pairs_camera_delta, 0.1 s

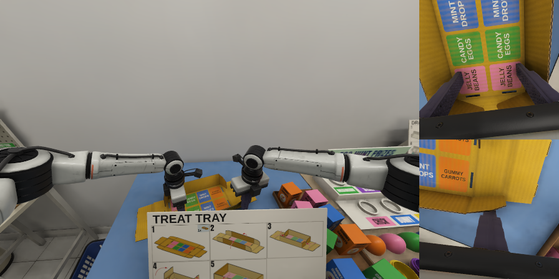R 144 274 576, 0 84 54, 94 -18 28, 0. L -122 293 590, 0 84 54, 35 50 -79, 102. Base. Camera 1378, 0 -84 -54

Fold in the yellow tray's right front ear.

R: position x=-28 y=-18 z=+30 rotation rx=+0.2 ry=-0.2 rz=+0.2 | L: position x=+0 y=+18 z=+10 rotation rx=-0.2 ry=+0.4 rz=+0.1 grip=+1 | base forward=+0 left=+0 turn_left=+0.0
